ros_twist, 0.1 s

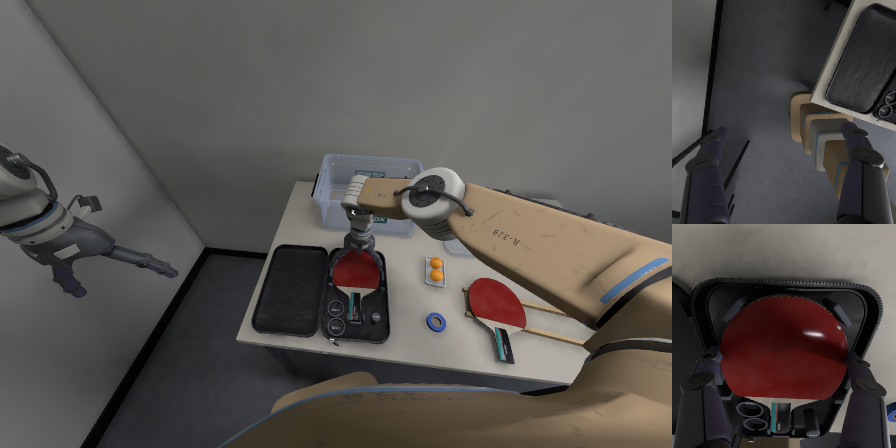R 451 -185 815, -13 5 -99, -34 -94 0, 126, tips 0 -78 144, 0 77 145. L 380 301 1082, 0 0 -100, 0 -100 0, 126, tips 0 75 146, 0 -74 147. Base. Head -15 48. Camera 94 -19 1456, 65 -17 -74, -26 -97 0

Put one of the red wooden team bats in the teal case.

right_twist: {linear: {x: 0.001, y: -0.002, z: -0.049}, angular: {x: 0.00, y: 0.03, z: 0.01}}
right_gripper: {position: 0.123}
right_thumb: {thumb_x: 0.000, thumb_y: 0.000, thumb_z: 0.000}
right_index: {index_x: 0.000, index_y: 0.000, index_z: 0.000}
left_twist: {linear: {x: 0.000, y: 0.000, z: 0.000}, angular: {x: 0.00, y: 0.00, z: 0.00}}
left_gripper: {position: 0.126}
left_thumb: {thumb_x: 0.000, thumb_y: 0.000, thumb_z: 0.000}
left_index: {index_x: 0.000, index_y: 0.000, index_z: 0.000}
cmd_vel: {linear: {x: 0.000, y: 0.000}, angular: {z: 0.00}}
head: {pan: 0.00, tilt: 0.00}
